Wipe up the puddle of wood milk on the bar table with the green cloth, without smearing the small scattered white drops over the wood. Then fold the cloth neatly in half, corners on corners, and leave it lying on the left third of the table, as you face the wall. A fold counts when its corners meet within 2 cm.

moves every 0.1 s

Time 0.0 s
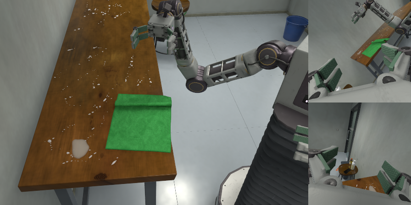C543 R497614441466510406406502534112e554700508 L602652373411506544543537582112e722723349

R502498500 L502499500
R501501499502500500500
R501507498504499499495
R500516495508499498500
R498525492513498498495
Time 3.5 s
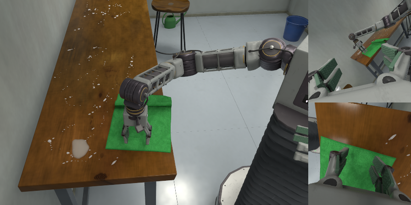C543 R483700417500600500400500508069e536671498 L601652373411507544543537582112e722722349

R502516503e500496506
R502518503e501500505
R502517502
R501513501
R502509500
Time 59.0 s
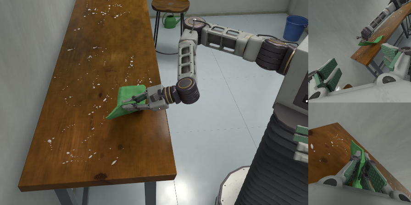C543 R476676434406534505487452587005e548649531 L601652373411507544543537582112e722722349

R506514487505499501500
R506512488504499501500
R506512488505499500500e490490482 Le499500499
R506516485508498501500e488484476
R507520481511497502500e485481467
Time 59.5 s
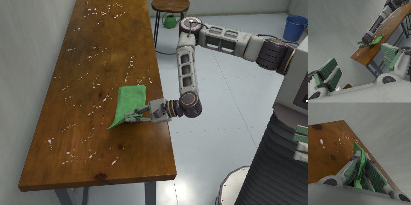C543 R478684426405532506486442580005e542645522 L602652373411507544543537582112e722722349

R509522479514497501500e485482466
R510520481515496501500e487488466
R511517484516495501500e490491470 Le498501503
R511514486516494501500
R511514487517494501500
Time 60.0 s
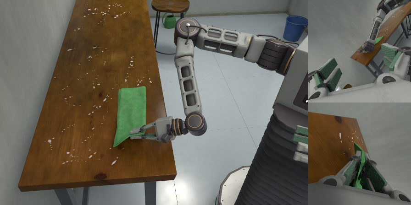C543 R483696417404528506481421558005e536639506 L602652373411507544543537582112e722723350

R511510487517494501500
R511509489518494500500
R511507490517493500500
R511505492516493500500
R510504493516494500500
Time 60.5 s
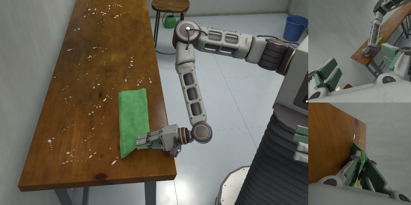C543 R488701411403526503476407526005e534637497 L602652373411507544543537582112e722722349

R509503493514495500500
R508503495511496500500e499494486
R506502497508497500500
R504499498505498500500
R503499499503499500500
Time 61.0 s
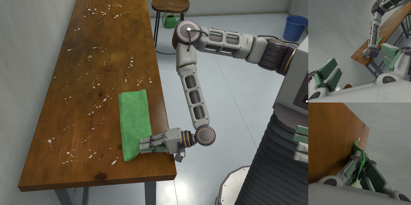C543 R490703409403525502475404509005e533634492 L602652373411507544543537582112e722722349

hold
hold
hold
hold
R502498500500500500510
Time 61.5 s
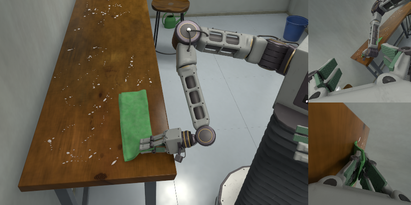C543 R490703408403525502475404509005e533634491 L602652373411507544543537582112e722722349

hold
R501497500
hold
R502497501500500500509
R505497500
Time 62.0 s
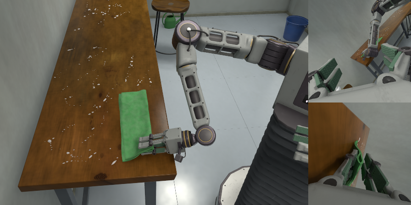C543 R491702408403525502475404509024e533634492 L601652373411507544543537582112e722722349

R508497499500500501503
R515496497
R522495496
R527495495500500500500
R530495495
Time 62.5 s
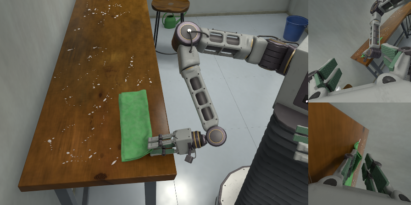C543 R501701406403525502475403509026e533634488 L602652373411507544543537582112e722722349

R530493495499500500500
R527492496498501499500
R523487499495502497500e501495495
R519481503492503495500
R514476506489504493500
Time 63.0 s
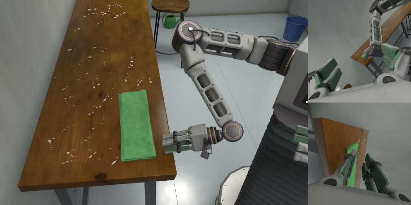C543 R513694406405531502470406519026e533632487 L602652373411507544543537582112e721723349

R511473508487504491500
R510471509486504490500
R510471509486505491500
R510471508486505491500
R509471507486505491500
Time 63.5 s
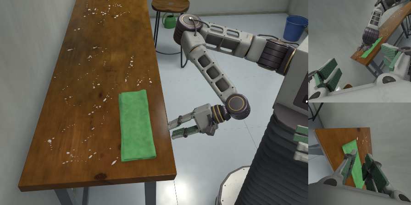C543 R519679410412548499457422545026e536632502 L602652373411507544543537582112e721723349

R509472507487504491500
R509474507488504492500
R508480506490503494500
R505486504494502496500
R503493502497502498500
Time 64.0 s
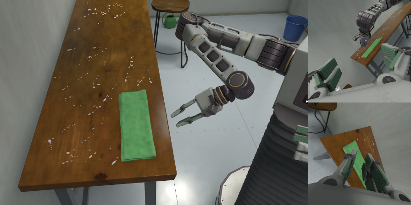C543 R522669413418557494451437561026e539634512 L602652373411507544543537582112e721723349

R502497500499501500500
hold
hold
hold
hold
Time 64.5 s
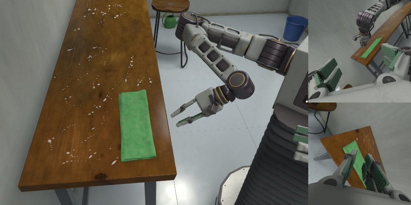C543 R522669413418557494452437561026e539634512 L602652373411507544543537582112e721723349

R501498501
R501499501
hold
hold
hold
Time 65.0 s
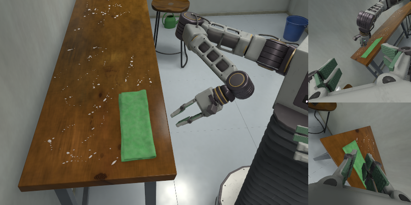C543 R522669413418557494452437561026e539634513 L602652373411507544543537582112e721723349

hold
hold
hold
hold
hold
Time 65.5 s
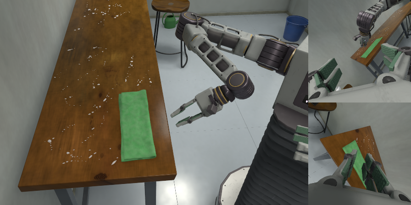C543 R522669413418557494452437561026e539634513 L602652373411507544543537582112e721723349

hold
hold
hold
hold
hold
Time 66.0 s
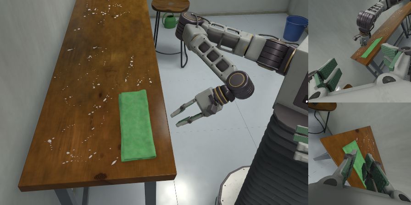C543 R522669413418557494452437561026e539634513 L602652373411507544543537582112e721723349

hold
hold
hold
hold
hold
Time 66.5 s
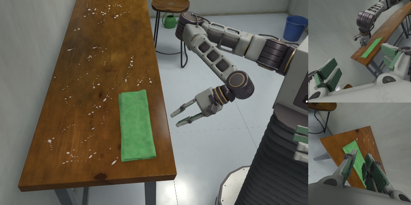C543 R522669413418557494452437561026e539634513 L602652373411507544543537582112e721723349

done
